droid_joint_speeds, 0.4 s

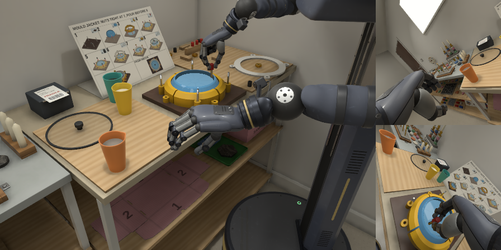R joints -2 43 -41 132 1 -75 52, 365 -167 959, 0 0 -100, 100 8 0, 7, tips 16 35 124, 24 57 125, 6 57 125, -10 43 55, -22 42 51. L joints -45 31 10 128 -19 -25 53, 374 354 992, 50 7 -87, -86 -11 -50, 44, tips 15 -18 124, 21 -76 125, 4 -77 125, -12 -77 121, -27 -78 109. Torso joints 877. Base. Camera 291 866 1396, 13 -82 -56, -99 -15 -1

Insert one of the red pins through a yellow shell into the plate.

[0.03, -0.23, -0.34, -0.21, -0.24, 0.17, -0.12, 1.00, -0.004, 0.000, 0.001, 0.000, 0.000, 0.000, 0.000, 0.000, 0.000, 0.000, 0.000, 0.000, 0.000, 0.000, 0.000, 0.00, 0.00, 0.00, 0.00, 0.00, 0.00, 0.00, 0.54, 0.000, 0.000, 0.000, 0.000, 0.000, 0.000, 0.000, 0.000, 0.000, 0.000, 0.000, 0.000, 0.000, 0.000, 0.000, 0.001, 0.000, 0.000, 0.000]
